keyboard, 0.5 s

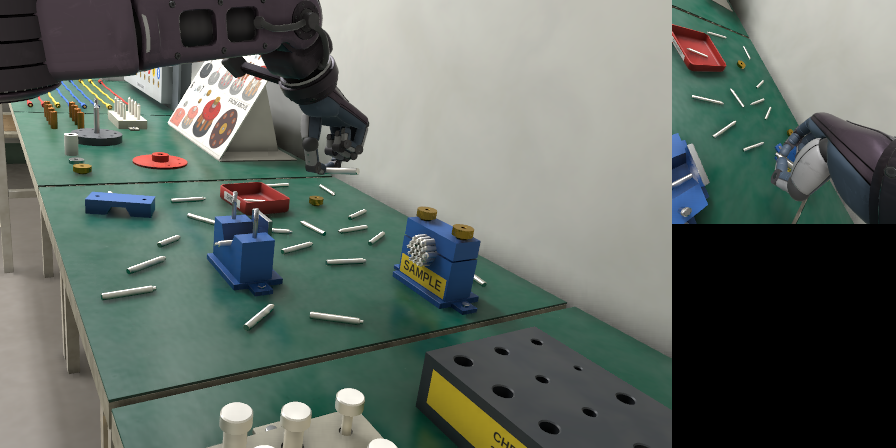R 9 175 692, 9 99 -6, 60 0 80, 0, tips 15 30 89, 16 44 91, 5 38 53, -9 36 47, -18 35 43. Base. Camera 312, 4 32 95, 99 -11 0

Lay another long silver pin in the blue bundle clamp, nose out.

> a78 f6 s11 k1 q40 l5
